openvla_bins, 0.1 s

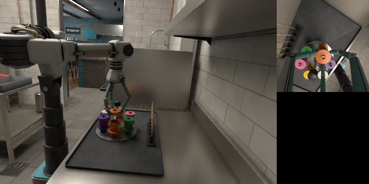R -114 91 805, -7 96 26, -100 -8 4, 51, tips 0 -30 199, 28 17 199, -28 17 199. Base. Camera 462, 6 -96 -26

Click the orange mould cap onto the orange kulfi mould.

128 136 128 131 129 127 52 128 128 128 128 128 128 128 128 128 128 128 128
